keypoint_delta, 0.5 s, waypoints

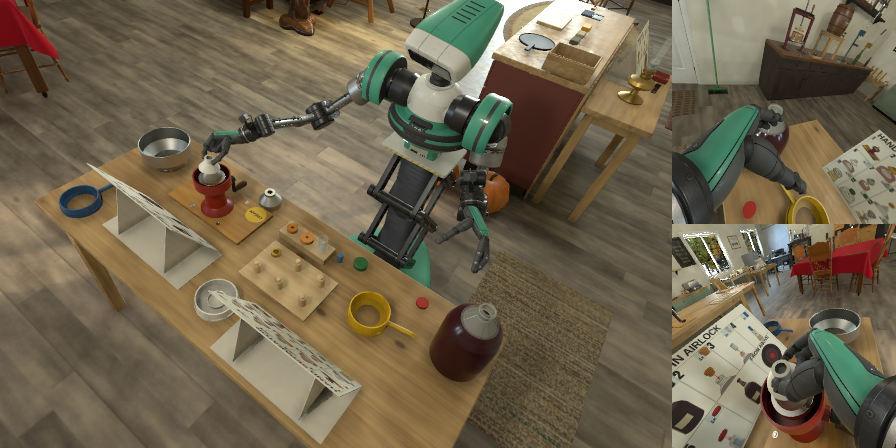R -350 936 1103, -47 60 -64, -83 -6 55, 15, tips 15 26 124, 16 67 125, 6 45 63, -10 43 56, -22 42 51. L 402 842 672, -59 59 -55, -68 0 73, 96, tips 15 12 123, 21 -106 124, 4 -106 125, -13 -107 122, -28 -104 102. Base. Camera 1182, 7 74 67, 100 -9 0

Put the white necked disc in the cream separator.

R495502499497508511522512494t501510498i501490497m500499500r500500500l501499501 L500500500
